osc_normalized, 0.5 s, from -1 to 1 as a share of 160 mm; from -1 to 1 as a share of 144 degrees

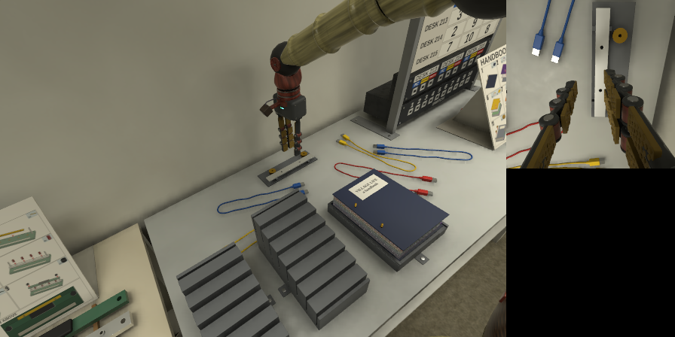R 789 63 118, -1 0 -100, 100 -2 -1, 34. Base. Camera 271 499 630, 67 -36 -65, -58 -80 -15

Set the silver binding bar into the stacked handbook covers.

[0.082, -0.036, -0.115, 0.001, 0.000, -0.018, 0.48, 0.000, 0.000, 0.000]
